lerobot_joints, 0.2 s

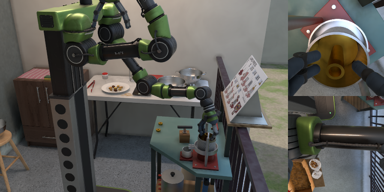R joints 6 91 122 4 108 -3, 237 -246 1569, 0 0 -100, 100 0 0, 126, tips 0 -75 146, 12 74 147, -12 74 147. L joints -20 35 65 16 -67 155, 677 -30 953, -6 3 -100, 72 -69 -6, 47, tips 0 32 146, 12 -31 146, -12 -32 147. Torso joints 699. Base. Camera 607 -1381 1762, -18 90 -40, 98 20 -1
{"right_j1.pos": 6.1, "right_j2.pos": 90.7, "right_j3.pos": 121.6, "right_j4.pos": 4.1, "right_j5.pos": 107.8, "right_j6.pos": -3.4, "right_grip.pos": 100, "right_thumb_x.pos": 0.0, "right_thumb_y.pos": -74.8, "right_thumb_z.pos": 145.6, "right_index_x.pos": 11.5, "right_index_y.pos": 73.6, "right_index_z.pos": 146.7, "right_middle_x.pos": -11.5, "right_middle_y.pos": 73.6, "right_middle_z.pos": 146.7, "left_j1.pos": -20.5, "left_j2.pos": 35.5, "left_j3.pos": 64.7, "left_j4.pos": 16.0, "left_j5.pos": -66.9, "left_j6.pos": 155.0, "left_grip.pos": 37, "left_thumb_x.pos": 0.0, "left_thumb_y.pos": 32.4, "left_thumb_z.pos": 145.8, "left_index_x.pos": 11.5, "left_index_y.pos": -31.4, "left_index_z.pos": 146.4, "left_middle_x.pos": -11.5, "left_middle_y.pos": -31.5, "left_middle_z.pos": 146.8, "t1.pos": 699.3, "forward.pos": 0.0, "left.pos": 0.0, "turn_left.pos": 0.0}

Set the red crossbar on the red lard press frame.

{"right_j1.pos": 6.1, "right_j2.pos": 90.7, "right_j3.pos": 121.6, "right_j4.pos": 4.1, "right_j5.pos": 107.8, "right_j6.pos": -3.4, "right_grip.pos": 100, "right_thumb_x.pos": 0.0, "right_thumb_y.pos": -74.8, "right_thumb_z.pos": 145.6, "right_index_x.pos": 11.5, "right_index_y.pos": 73.6, "right_index_z.pos": 146.8, "right_middle_x.pos": -11.5, "right_middle_y.pos": 73.6, "right_middle_z.pos": 146.8, "left_j1.pos": -20.4, "left_j2.pos": 35.7, "left_j3.pos": 67.4, "left_j4.pos": 15.7, "left_j5.pos": -69.7, "left_j6.pos": 155.8, "left_grip.pos": 37, "left_thumb_x.pos": 0.0, "left_thumb_y.pos": 32.3, "left_thumb_z.pos": 145.8, "left_index_x.pos": 11.5, "left_index_y.pos": -31.5, "left_index_z.pos": 146.3, "left_middle_x.pos": -11.5, "left_middle_y.pos": -31.9, "left_middle_z.pos": 146.0, "t1.pos": 699.3, "forward.pos": 0.0, "left.pos": 0.1, "turn_left.pos": 0.0}
